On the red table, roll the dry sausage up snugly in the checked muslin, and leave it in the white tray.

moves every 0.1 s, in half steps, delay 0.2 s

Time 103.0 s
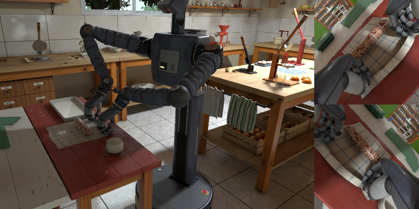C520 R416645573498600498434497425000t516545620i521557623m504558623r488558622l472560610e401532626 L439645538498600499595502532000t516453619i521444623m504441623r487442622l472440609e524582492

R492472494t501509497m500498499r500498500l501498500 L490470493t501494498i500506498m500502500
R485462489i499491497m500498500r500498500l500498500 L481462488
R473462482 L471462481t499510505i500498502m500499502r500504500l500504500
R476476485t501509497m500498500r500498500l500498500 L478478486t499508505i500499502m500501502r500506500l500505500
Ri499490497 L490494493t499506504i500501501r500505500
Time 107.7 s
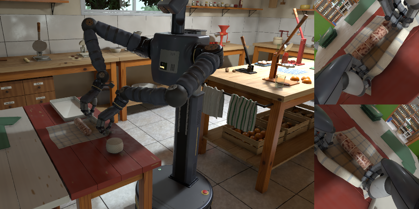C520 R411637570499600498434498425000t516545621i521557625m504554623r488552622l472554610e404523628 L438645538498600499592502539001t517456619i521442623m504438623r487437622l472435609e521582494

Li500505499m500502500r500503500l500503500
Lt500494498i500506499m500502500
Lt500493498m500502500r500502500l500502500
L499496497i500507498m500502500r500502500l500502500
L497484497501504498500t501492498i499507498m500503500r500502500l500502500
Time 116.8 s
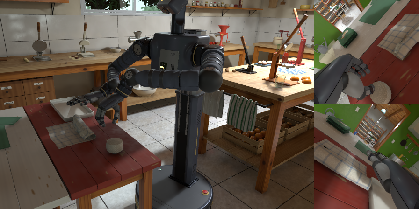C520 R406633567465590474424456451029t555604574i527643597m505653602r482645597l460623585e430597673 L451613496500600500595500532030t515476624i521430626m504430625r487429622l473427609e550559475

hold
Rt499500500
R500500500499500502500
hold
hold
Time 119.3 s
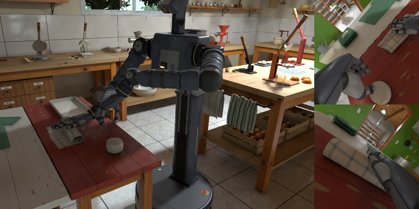C520 R395652533464588470424454454028t555605573i527643597m505653602r482645597l460623585e434618640 L451613496500600500595500532030t515476624i521430626m504430625r487429622l473427609e550560475

R436510462l500499501
R444508467t501499501l499502497
R465496481
R491480496t500500499l499504495
R518476514t501501499
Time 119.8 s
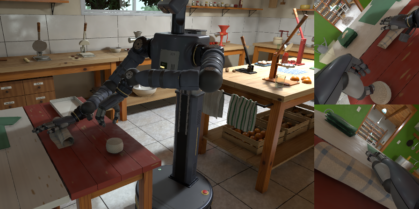C520 R378652522465589470424455453030t556603576i527643597m505653602r482645597l461619590e428615627 L451613496500600500595500532030t515476624i521430626m504430625r487429622l473427609e550559475

R540482528t500501498
R560492539e513508545
R573498547t500500499e516508553
R572502546t499501500
R560504539t497501500
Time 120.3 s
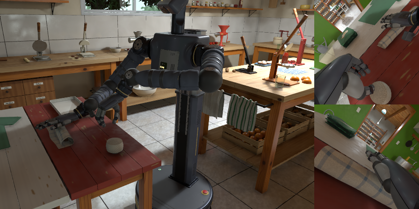C520 R384648526465589471424454453030t557603575i527643597m505653602r482645597l460620588e429615633 L451613496500600500595500532030t515476624i521430626m504430625r487429622l473427609e550559475

R541512526t498501500
R526522516t501500500
R506526502
R486520492t501500500
R466516477l500499500
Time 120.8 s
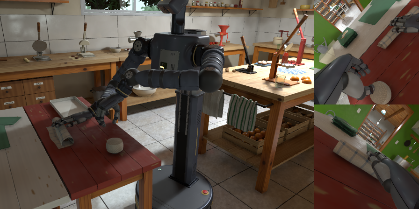C520 R398650535464589470424454453029t555604575i527643597m505653602r482645597l460621588e434617642 L451613496500600500595500532030t515476624i521430626m504430625r487429622l473427609e550559475

R446512464t501500500l500499500e478492460
R432512456l500499500
R428510454l500499500
R430510455l500499499
R431508457t500499501l500499499
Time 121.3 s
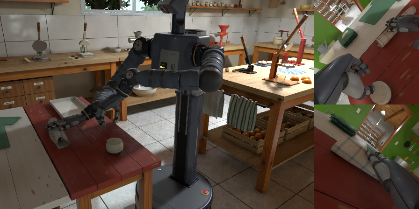C520 R387652528463588471425453453029t557604574i527643597m505653602r482645597l460624584e431617635 L451613496500600500595500532030t515476624i521430626m504430625r487429622l473427609e550559475

R443504465t500499502l500499499
R462494477l500499500
R481482488503500499500t500499502l500499501
R495466496503500499500l499503496e482482497
R504450502507500494500t501500500
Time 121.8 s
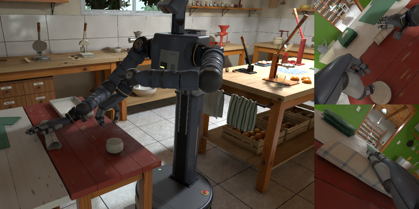C520 R372652519465589471424455453029t556604574i527643597m505653602r482645597l461620589e427614623 L451613496500600500595500532030t515476624i521430626m504430625r487429622l473427609e550560475

R505438504513500486500t500500499
R506428502518500479500
R506420502521500476500t499500500
R507426503520498478500t498501500
R507442503516498483500
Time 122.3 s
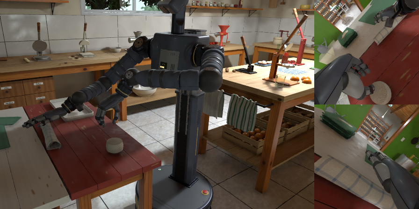C520 R373639519473594479421466450030t557603574i527643597m505653602r482645597l461620588e420607621 L451613496500600500595500532030t515476624i521430626m504430625r487429622l473427609e550559475

R504464502509498489500
R500484500t501500500
Rt501500500
hold
Rt501500500
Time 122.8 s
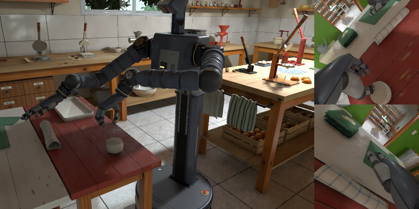C520 R375626520486599490418483445029t555604574i527643597m505653602r482645597l460621588e415600616 L451613496500600500595500532030t515476624i521430626m504430625r487429622l473427609e550559475

Rt505497502i499498503m500500501
Rt518480512i498490511m499493508r501497503
Rt520452530i496481518m499477517r502490510l502500501
Rt499424544i496473521m499467520r504476518l506493508
Rt456409539i496473517m500467515r504476517l509489510
Rt441426522i498481510m500474507r503473514l509487511
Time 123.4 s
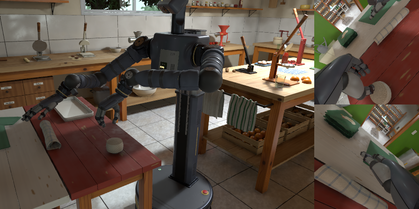C520 R374626520486599490418483446044t576576593i524630610m504639614r483639604l461621589e415600616 L451613496500600500595500532030t515476624i521430626m504430625r487429622l473427609e550559475

Rt457459506i499489505r502483507
Rt482481497r501489504
Rt491493498l502497502
Rt494499499m500498500r500498500l501498502
R499510502i500497501m500496500r500497500l501497502
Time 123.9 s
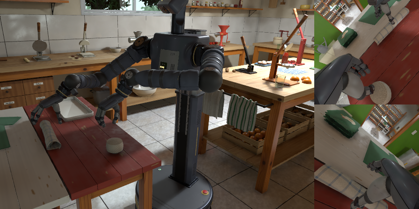C520 R374626520486599490418483446096t521490624i521606624m504607625r488607621l471606601e415600616 L451613496500600500595500532030t515476624i521430626m504430625r487429622l473427609e550559475

R499528506t498503501i500499500m500498500r500499500l500499501e500504511
R498542510t499503501i500496501m500495500r500495500l500496502
R498544510t499507502m500498501r500493500l500495502
R499540506500498500500t500511502i500495502m500497501r500493500
R498534504t500502500i500497500m500499500r500495500l500500501
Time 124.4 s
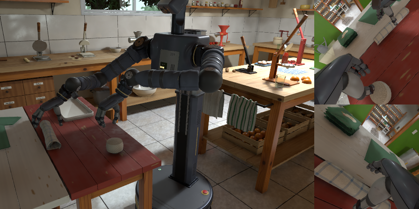C520 R374631521486599490418483446096t515491624i521603625m504604625r488604622l472603603e416601618 L451613496500600500595500532030t515476624i521430626m504430625r487429622l473427609e550560475

R499530502t500502501i500497501m500498500r500497500l500498501
R502528501t500498499i500498500m500497500r500497500l500497502
R500520500t500501499i500497499m500495500
R500508500i500498499
Rt500502499i500498499m500496500
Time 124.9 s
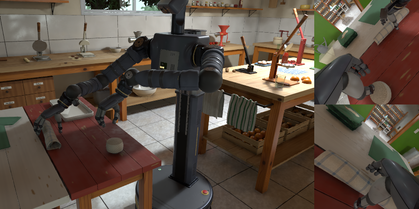C520 R374641522486599490418483445087t515498625i521599626m504600625r488596622l472597606e418603620 L451613496500600500595500532030t515476624i521430626m504430625r487429622l473427609e550560475

Rt500504500i500499500m500498500r500496500l500497501
Rt500510501i500495501m500497500r500495500l500496501
Rt500507500i500492500m500492500r500492500l501493502
Rt500511500i500489500m500488500r500488500l500487501
Rt500508500i500490500m500488500r500488500l500485501
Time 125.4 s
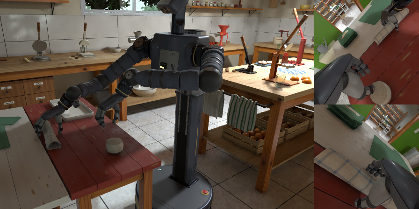C520 R374642522486599490418483445077t515502625i521594626m504594625r488592622l472592608e418604620 L451613496500600500595500532030t515476624i521430626m504430625r487429622l473427609e550560475

Rt500510500i500489500m500488500r500488500l500488500
Rt500509500i500489500m500488500r500488500l500491500
Rt500509500i500488500m500488500r500495500l500495500
Rt500508500i500494500m500495500r500495500l500496500
Rt499499499i500493499m500494499r500496500
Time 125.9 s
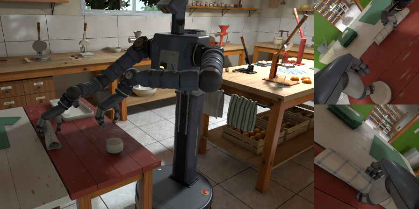C520 R374642522486599490418483445046t515517625i521578626m504577626r488575622l472575609e418604620 L451613496500600500595500532030t515476624i521430626m504430625r487429622l473427609e550560475

Rt500507499i500494499m500496499r500493500l500496500
Rt500514497i500491498m500494498
Rt501522496i500489498m500494498
Rr500496499
Rt501522496
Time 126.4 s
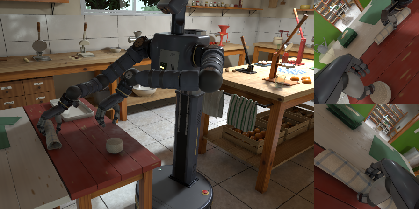C520 R374641522486598490418483445042t515515625i521573626m504571625r487570622l472569609e418604620 L451613496500600500595500532030t515476624i521430626m504430625r487429622l473427609e550560475

R500502500
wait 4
R500482500
R500460500
R497436501
R499424508
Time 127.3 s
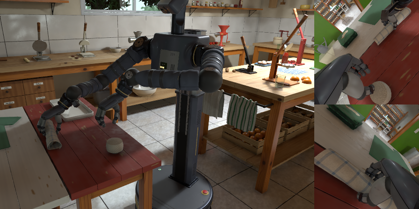C520 R374639522486599490418483445042t516515625i521573626m504571625r487570622l472568609e417603620 L451613496500600500595500532030t515476624i521430626m504430625r487429622l473427609e550560475

R499430532
R499448558e481476555
R495474583500498500500e486476583
R493494597e494478600
R494504604500498500500e501474609
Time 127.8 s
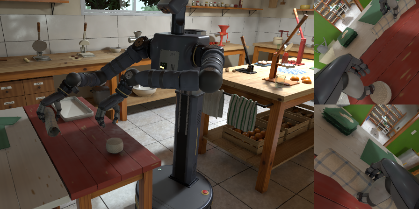C520 R374625528486598490418483445042t516515625i521573626m504571625r487570622l472568609e413598626 L451613495500600500595500532030t515476624i521430626m504430625r487429622l473427609e550560475

R494504604e503462610
R493502603500498500500
R493504603
R494504604
R494504604500498500500
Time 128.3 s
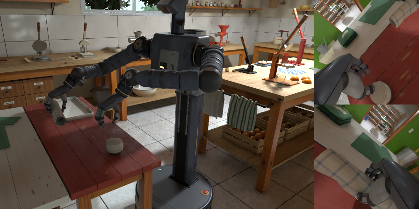C520 R371625555486598489419482444042t516515625i521573626m504571625r487570622l472568609e413589654 L451613496500600500595500532030t515476624i521430626m504430625r487429622l473427609e550560475

R493504602
R495504598
R496502596502498501500e500310511
R495502598503496499500
R494500600
